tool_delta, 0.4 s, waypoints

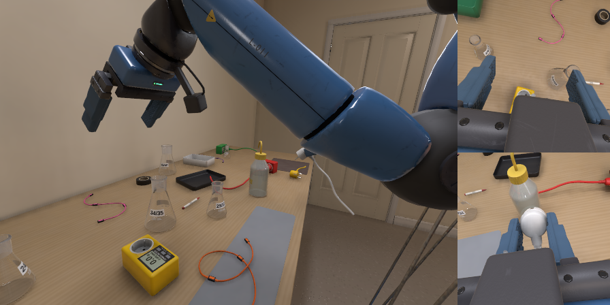R 287 132 648, -78 43 45, 50 1 86, 33. L -187 27 345, -61 71 36, 50 0 87, 94. Base. Camera 324, 1 22 97, 100 -4 0

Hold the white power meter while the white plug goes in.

R500500499500500500467 L500500499 B509616512
